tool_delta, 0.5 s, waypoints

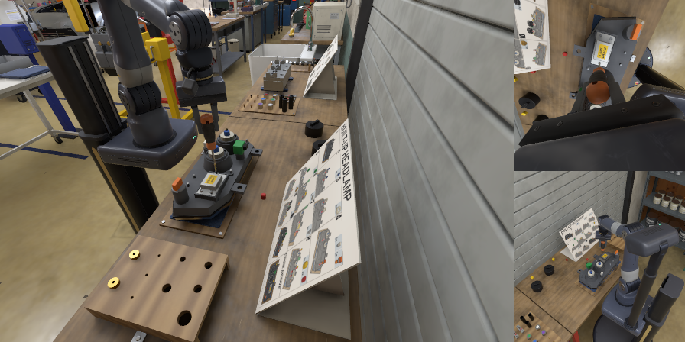R -139 301 566, 0 100 0, -96 0 -27, 32. Base. Camera 1417, -2 63 78, 100 3 0

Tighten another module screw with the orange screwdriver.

R499495502500500400468 B500500500
